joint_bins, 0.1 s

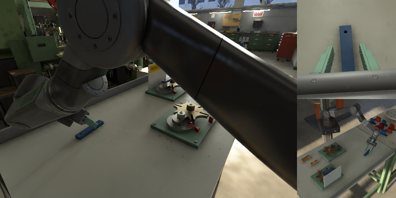R joints -39 71 45 -38 73 -70, 716 298 38, 32 -49 -81, -84 -55 0, 48. Torso joints 476. Base. Camera 171 309 376, 81 -40 -43, -45 -89 -1

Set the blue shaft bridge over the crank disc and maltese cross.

128 129 128 128 127 129 111 128 128 128 128
